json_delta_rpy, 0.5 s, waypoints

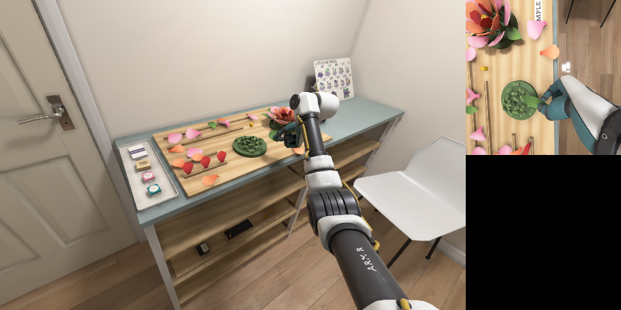R 660 -483 122, 63 57 -53, -4 -65 -76, 0, tips 16 43 123, 17 56 124, 6 45 63, -11 43 56, -22 42 51. Base. Head -24 30. Camera 134 -43 515, 73 -35 -59, -41 -91 4

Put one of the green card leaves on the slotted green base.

{"arm": {"position": {"x": 5.1, "y": 71.4, "z": -4.8}, "rotation": {"roll": 27.0, "pitch": 8.0, "yaw": -7.6}, "thumb": {"thumb_x": 0.7, "thumb_y": 5.6, "thumb_z": -1.9}, "index": {"index_x": 0.7, "index_y": -5.8, "index_z": -1.9}, "middle": {"middle_x": -0.1, "middle_y": 0.0, "middle_z": -0.1}, "ring": {"ring_x": -0.2, "ring_y": 0.3, "ring_z": -0.3}, "little": {"little_x": 0.6, "little_y": -0.5, "little_z": 0.4}}, "base": {"forward": -0.2, "left": 0.3, "turn_left": 0.0}}
